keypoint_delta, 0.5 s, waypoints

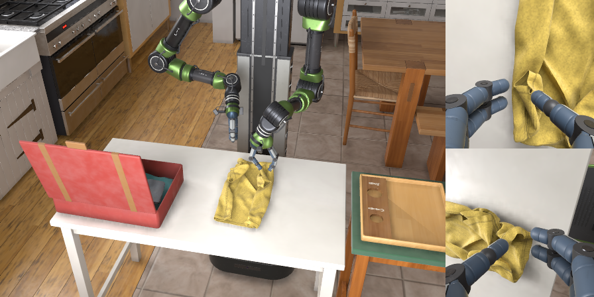R 28 1116 1736, 2 94 -34, 5 34 94, 26, tips 0 -22 145, 12 21 147, -12 20 147. L 152 1117 1525, 15 98 -12, -96 17 24, 26, tips 0 22 145, 12 -21 146, -12 -21 146. Base. Camera 1232, -1 56 83, 100 1 0

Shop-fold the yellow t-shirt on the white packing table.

R502498506500502504499499495t500500500i500499500m500500500 L502497507504500498495501500t500500500i500500500m500500500 B499500500
